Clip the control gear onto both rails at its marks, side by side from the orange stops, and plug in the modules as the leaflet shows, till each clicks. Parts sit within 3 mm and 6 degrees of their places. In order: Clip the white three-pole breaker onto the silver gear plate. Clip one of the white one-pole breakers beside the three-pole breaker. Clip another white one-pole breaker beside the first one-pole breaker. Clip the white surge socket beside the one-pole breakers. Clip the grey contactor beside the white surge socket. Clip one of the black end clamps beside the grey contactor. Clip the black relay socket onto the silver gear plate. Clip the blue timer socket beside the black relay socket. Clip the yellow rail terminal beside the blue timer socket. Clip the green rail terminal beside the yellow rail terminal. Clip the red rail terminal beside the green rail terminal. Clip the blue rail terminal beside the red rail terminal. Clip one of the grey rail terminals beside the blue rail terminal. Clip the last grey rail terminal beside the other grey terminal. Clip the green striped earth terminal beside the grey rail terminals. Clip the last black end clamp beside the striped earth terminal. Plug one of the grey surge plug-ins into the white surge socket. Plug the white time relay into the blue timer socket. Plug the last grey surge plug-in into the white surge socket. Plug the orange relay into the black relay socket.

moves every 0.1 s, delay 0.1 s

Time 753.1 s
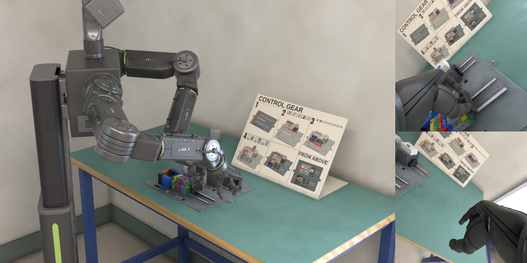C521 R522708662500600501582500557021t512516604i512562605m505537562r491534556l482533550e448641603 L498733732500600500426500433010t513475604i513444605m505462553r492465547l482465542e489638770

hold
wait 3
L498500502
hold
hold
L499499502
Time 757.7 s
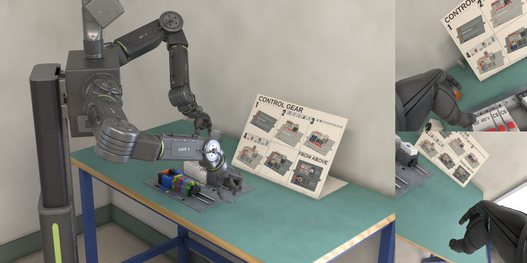C521 R522708662500600501582500557021t512516604i512562605m505537562r491534556l482533550e448641603 L506708794509599493442500418037t512495604i513427605m505464562r492466556l482468550e469612828

L512500587499484497500e445526561
L511501586499483497500e445533553
L511503584499481497500e449540543
L510507580500477497500e460538531
L509512575500472498500e479529516
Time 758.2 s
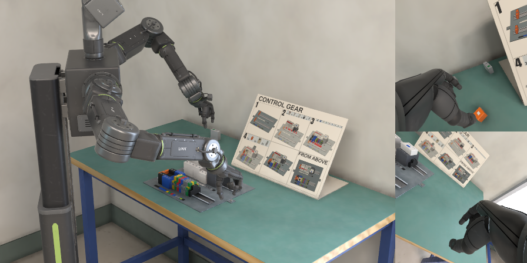C521 R522708662500600501583500557021t512516604i512562605m505537562r491534556l482533550e448641603 L511709827514599494464499407037t512495604i513427605m505464562r492466556l482468550e447625849

L509517568501466498500e500521503
L509521561501461498500e515515494
L509524556501457498500
L508526553501455497500
L508527552501455497500
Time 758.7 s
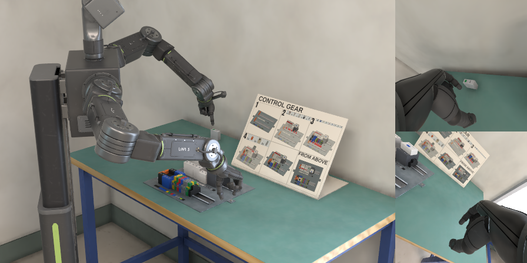C521 R522708662500600501582500557021t512516604i512562605m505537562r491534556l482533550e448641603 L515717853518598502515499401037t512495604i513427605m505464562r492466556l482468550e451633848

L508527551502456498500
L508527546502460498500
L507526538502466498500
L505522526501475498500
L503517516501484499500
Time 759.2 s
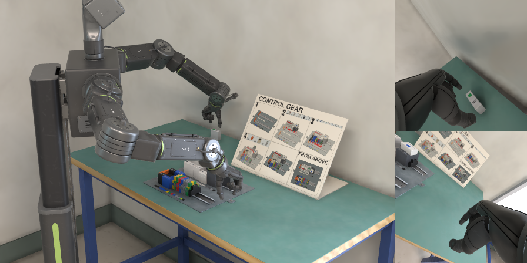C521 R522708662500600501583500557021t512516604i512562605m505537562r491534556l482533550e448641603 L518728872515598513563500422037t512495604i513427605m505464562r492466556l482468550e462645840

L501511507
hold
hold
hold
hold
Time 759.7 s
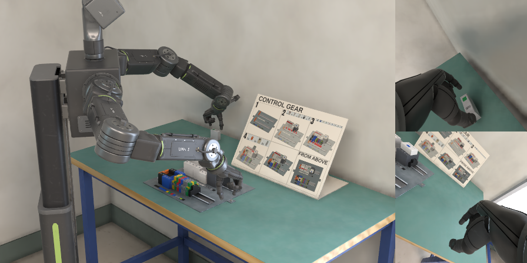C521 R522708662500600501582500557021t512516604i512562605m505537562r491534556l482533550e448641603 L519731874515598514568500427037t512495604i513427605m505464562r492466556l482468550e465649837

hold
hold
L499499499
L499499498
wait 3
L498505500500499500500e505502494
L498510500e506506492
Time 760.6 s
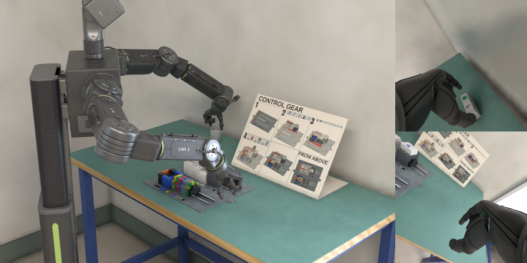C521 R522708662500600501582500557021t512516604i512562605m505537562r491534556l482533550e448641603 L519731873515598514568500427037t512495604i513427605m505464562r492466556l482468550e465649837

L498514499500499499500
L498515499500499499500
L498511499
hold
hold
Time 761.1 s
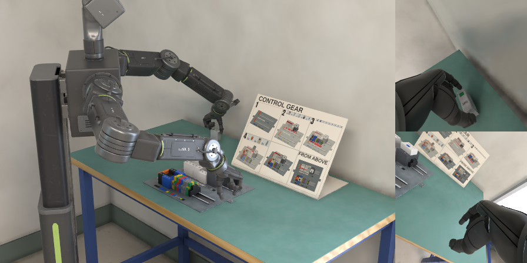C521 R522708662500600501582500557021t512516604i512562605m505537562r491534556l482533550e448641603 L518736873515598515569500428037t512495604i513427605m505464562r492466556l482468550e467652834

hold
hold
Lt500493500i500507500
L499500500t500488500i500512500
Lt500496500i500504500
L499498500t501491499i501509499m500500498r500500498l500499499
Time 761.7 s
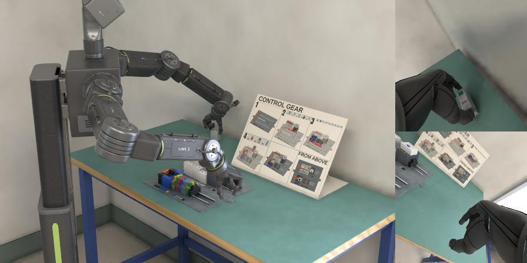C521 R522708662500600501582500557021t512516604i512562605m505537562r491534556l482533550e448641603 L518737873515598515569500428027t512488604i513434605m505464562r492466556l482468550e467653834

L498493497500501500500t502483497i502517497m500500497l500500498
L498487492500503500500t501479496i502521496r500500497
L497476481500508500500t501480496m500500497l501500498
L497465469500513500500t501477495i502522494r500500498l501499498
L496455455499519500500m500500497r499500498
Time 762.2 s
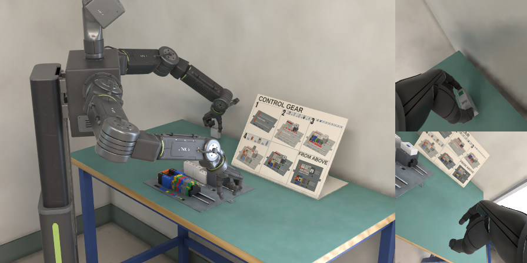C521 R522708662500600501582500557021t512516604i512562605m505537562r491534556l482533550e448641603 L518731868516598514564500423025t512487604i513435605m505464558r492466552l483467547e464646839

L496449445499523500500i503522495r499500498l500500498e481455516
L495447437500527500500e488452509
L495450433500529501500m500500498r500500498l500500498e494452501
L494459428500531501500e499457495
L494470425499532501500e504467491
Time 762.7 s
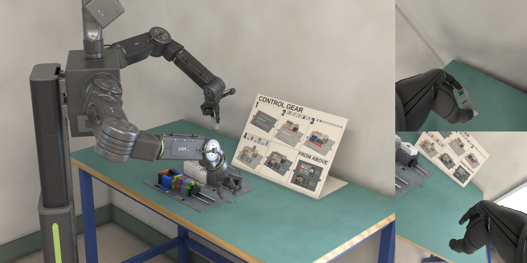C521 R522708662500600501582500557021t512516604i512562605m505537562r491534556l482533550e448641603 L517711844520598507532500405025t512487604i514435605m505463555r492466549l482467544e458627843

L494482421499534501500t503477495m500499498r500499498l500499499e510477487
L494490417499535501500e517485482
L494496415500536501500e523490477
L494498414500537501500e526493474
L494499414499537500500e528494469
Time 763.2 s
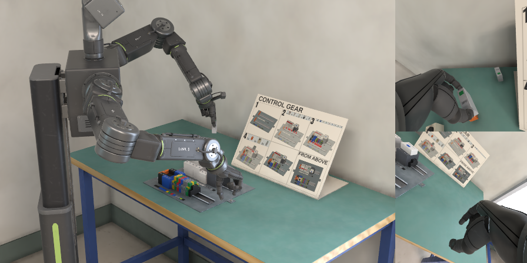C521 R522708662500600501582500557021t512516604i512562605m505537562r491534556l482533550e448641603 L515706811521598498485501401025t512487604i514435605m505462553r492465548l482466543e465620836

L495500413499537500500
L495502414499537500500
L495505416499536501500e530503460
L495510425499533501500e528506460
L495514437499527500500
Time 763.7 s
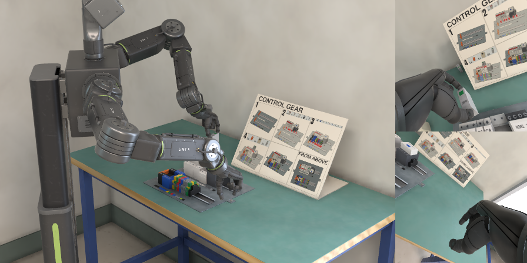C521 R522708662500600501583500557021t512516604i512562605m505537562r491534556l482533550e448641603 L514708777516598488440500420025t512487604i514435605m505462553r492465548l482466543e476620821

L496517456499519500500t504477495i501522495r500499499l500499499
L497516473499512500500
L498511487499507500500
hold
hold
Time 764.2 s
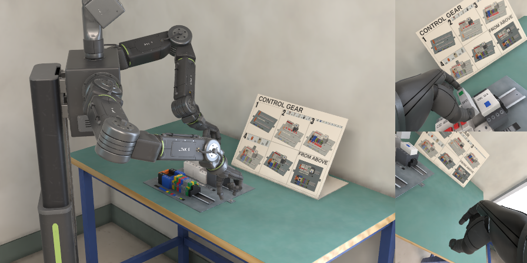C521 R522708662500600501582500557021t512516604i512562605m505537562r491534556l482533550e449640603 L513713765514598485426500432025t515487604i512435605m505462553r492464547l482465542e481624814

hold
hold
Lt500477495
hold
L499499502
hold
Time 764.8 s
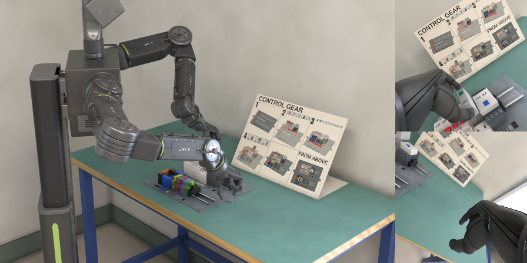C521 R522708662500600501583500557021t512516604i512562605m505537562r491534556l482533550e448640603 L513713765514598485426500433025t513487604i512435605m505462553r492464547l482465542e481624814

hold
hold
L499501500500501500500
L500502500501502500500
L499506500
L499509500
